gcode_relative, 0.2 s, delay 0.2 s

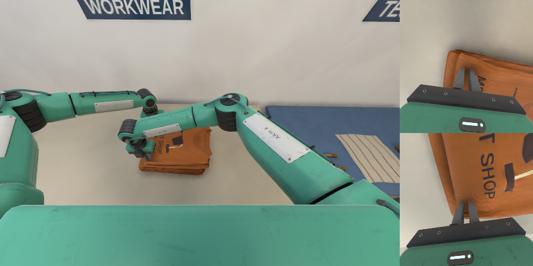R 434 257 80, 0 -1 -100, 1 -100 1, 12. L 622 246 82, 0 0 -100, 1 -100 0, 11. Base. Head 0 53. Camera 129 2 680, 60 0 -80, 0 -100 0

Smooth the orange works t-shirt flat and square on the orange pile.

T1 G91 G1 X0.1 Y2.3 Z-0.2 A0.0 B0.0 C0.0 S12.1
T2 G91 G1 X-0.1 Y2.3 Z0.1
